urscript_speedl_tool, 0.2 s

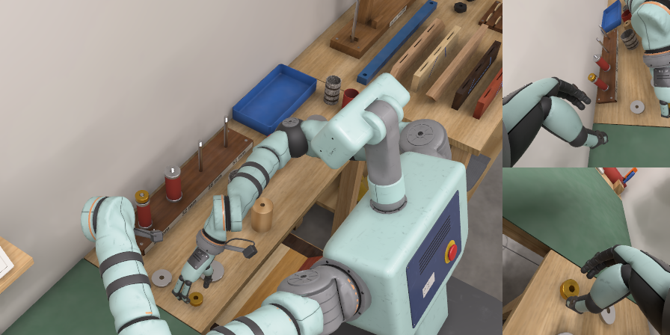R -84 1307 874, 0 100 0, -76 0 -65, 41, tips 13 12 104, 18 66 105, 4 67 105. L -207 1098 851, 0 100 -1, 9 -1 -100, 49, tips 12 -9 105, 18 -70 106, 3 -70 105. Base. Camera 1350, 2 72 69, 100 -3 0

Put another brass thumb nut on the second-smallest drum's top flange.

speedl(in_tool([-0.001, 0.001, 0.006, 0.01, 0.00, 0.01]), a=5) # right
rq_move(123) # right
set_thumb([0.000, 0.000, 0.000]) # right
set_index([0.000, 0.000, 0.000]) # right
set_middle([0.000, 0.000, 0.000]) # right
speedl(in_tool([0.000, -0.002, 0.000, 0.00, 0.00, 0.00]), a=5) # left
rq_move(99) # left
set_thumb([0.000, 0.000, 0.000]) # left
set_index([0.000, 0.000, 0.000]) # left
set_middle([0.000, 0.000, 0.000]) # left
set_base([0.000, 0.000, 0.00])
